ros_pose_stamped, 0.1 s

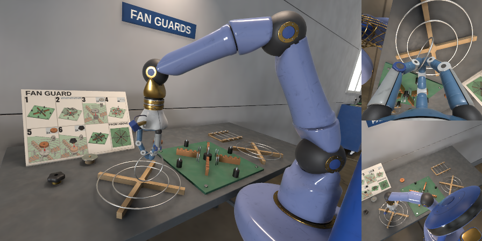R 390 341 136, 0 0 -100, 100 0 0, 0, tips 0 -5 147, 6 4 147, -6 4 148. Base. Camera -86 601 395, 77 -59 -25, -58 -81 10
pose: {position: {x: 0.3901, y: 0.3410, z: 0.1360}, orientation: {x: 0.707, y: 0.708, z: -0.002, w: 0.001}}
gripper: {position: 0.0000}
thumb: {thumb_x: 0.0000, thumb_y: -0.0054, thumb_z: 0.1469}
index: {index_x: 0.0059, index_y: 0.0038, index_z: 0.1469}
middle: {middle_x: -0.0056, middle_y: 0.0038, middle_z: 0.1476}
base: {forward: 0.0000, left: 0.0000, turn_left: 0.000}

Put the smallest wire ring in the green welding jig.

pose: {position: {x: 0.3931, y: 0.3135, z: 0.1617}, orientation: {x: 0.707, y: 0.707, z: -0.006, w: 0.000}}
gripper: {position: 0.0037}
thumb: {thumb_x: 0.0000, thumb_y: 0.0070, thumb_z: 0.1405}
index: {index_x: -0.0093, index_y: -0.0058, index_z: 0.1369}
middle: {middle_x: 0.0104, middle_y: -0.0059, middle_z: 0.1372}
base: {forward: 0.0000, left: 0.0001, turn_left: 0.000}
